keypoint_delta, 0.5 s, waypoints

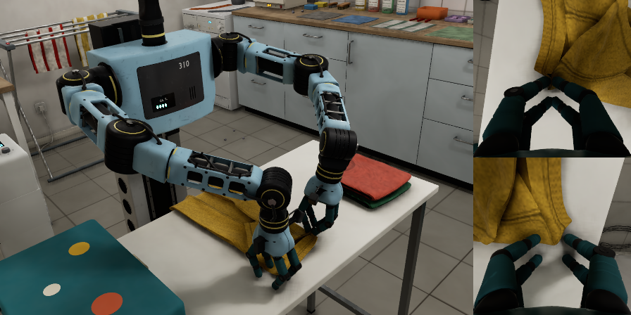R 35 672 725, -4 100 4, 69 5 -72, 33, tips 19 -24 131, 19 25 131, -19 24 131, -19 -24 131. L 146 652 860, -22 97 -3, -84 -18 51, 0, tips 19 6 131, 19 -9 132, -19 -4 131, -19 4 131. Base. Camera 688, -3 47 88, 100 6 0

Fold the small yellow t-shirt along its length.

R493502507509500491489499512t500508501i500492500m500491500r500509500 L500500500t500468477i500546458m500542460r500457459 B500500500
